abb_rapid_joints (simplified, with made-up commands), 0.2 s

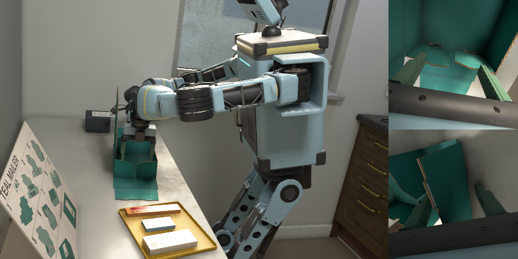R joints 63 38 -63 75 89 -71 18, 508 -199 36, -5 50 -86, 9 -86 -50, 72. L joints 92 23 -100 88 80 -76 -18, 478 96 84, 0 0 -100, -100 -8 0, 89. Torso joints 495. Base. Camera 479 1392 636, -14 -94 -31, -99 10 13
T_ROB_R: MoveAbsJ [63.2,38.3,-62.7,74.9,89.5,-70.8,18.3], v10, fine, tool0;
T_ROB_R: g_MoveTo 71.9;
T_ROB_L: MoveAbsJ [92.2,23.4,-99.8,88.1,80.1,-75.5,-18.3], v10, fine, tool0;
T_ROB_L: g_MoveTo 89.4;
Set_torso [494.8];
Set_base [0.0,0.0,0.0];

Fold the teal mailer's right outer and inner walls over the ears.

T_ROB_R: MoveAbsJ [62.7,38.6,-62.4,76.4,88.7,-69.3,19.6], v30, fine, tool0;
T_ROB_L: MoveAbsJ [91.4,23.2,-100.3,87.7,79.4,-74.5,-18.3], v40, fine, tool0;
T_ROB_L: g_MoveTo 89.6;
Set_base [-0.1,-0.1,0.0];
